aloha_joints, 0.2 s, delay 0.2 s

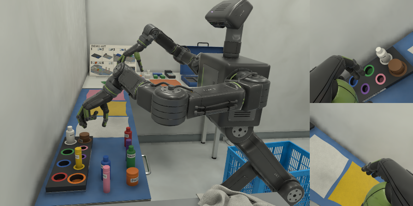R joints 46 89 -14 123 86 -87 33, 383 -379 1059, 0 0 -100, 100 0 0, 96, tips 15 -12 123, 21 106 124, 4 106 125, -13 107 122, -28 104 102. L joints 89 24 -85 98 -127 84 -106, 549 40 936, 1 0 -100, -100 0 -1, 54, tips 14 -12 125, 24 -81 126, 6 -81 125, -10 -41 66, -21 -39 60. Torso joints 354. Base. Camera 491 934 1321, -17 -93 -32, -98 17 5
[1.550, 0.420, -1.483, 1.703, -2.214, 1.458, -1.849, 0.56, 0.014, -0.012, 0.125, 0.024, -0.081, 0.126, 0.006, -0.081, 0.125, -0.010, -0.041, 0.066, -0.021, -0.039, 0.060, 0.800, 1.547, -0.240, 2.145, 1.506, -1.512, 0.580, 1.00, 0.015, -0.012, 0.123, 0.021, 0.106, 0.124, 0.004, 0.106, 0.125, -0.013, 0.107, 0.122, -0.028, 0.104, 0.102, 0.354, 0.000, 0.000, 0.000]

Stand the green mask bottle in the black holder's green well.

[1.544, 0.632, -1.475, 2.050, -2.199, 1.544, -1.743, 0.56, 0.015, -0.012, 0.125, 0.024, -0.081, 0.126, 0.006, -0.081, 0.125, -0.010, -0.041, 0.066, -0.022, -0.039, 0.060, 0.799, 1.547, -0.240, 2.144, 1.505, -1.511, 0.580, 1.00, 0.015, -0.012, 0.123, 0.021, 0.106, 0.124, 0.004, 0.106, 0.125, -0.013, 0.107, 0.122, -0.028, 0.104, 0.102, 0.354, 0.000, 0.000, 0.000]
